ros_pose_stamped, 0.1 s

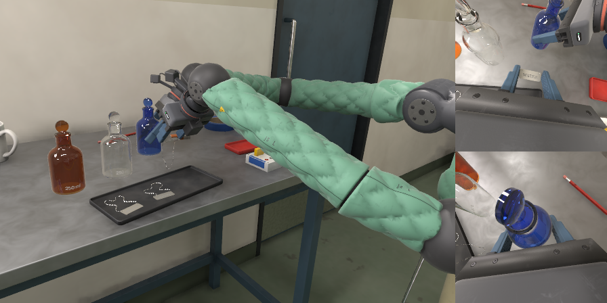R 720 -726 52, 65 -19 -74, -28 -96 0, 69. L 733 -571 96, 2 -71 -71, -100 -3 0, 44. Camera 1156 163 376, -59 -72 -35, -78 62 5
right_pose: {position: {x: 0.7197, y: -0.7265, z: 0.0523}, orientation: {x: 0.922, y: -0.130, z: 0.360, w: 0.052}}
right_gripper: {position: 0.0693}
left_pose: {position: {x: 0.7331, y: -0.5713, z: 0.0964}, orientation: {x: 0.664, y: -0.642, z: 0.276, w: 0.267}}
left_gripper: {position: 0.0444}

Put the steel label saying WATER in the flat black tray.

right_pose: {position: {x: 0.7197, y: -0.7264, z: 0.0523}, orientation: {x: 0.922, y: -0.130, z: 0.360, w: 0.052}}
right_gripper: {position: 0.0633}
left_pose: {position: {x: 0.7331, y: -0.5695, z: 0.1084}, orientation: {x: 0.664, y: -0.641, z: 0.276, w: 0.267}}
left_gripper: {position: 0.0396}
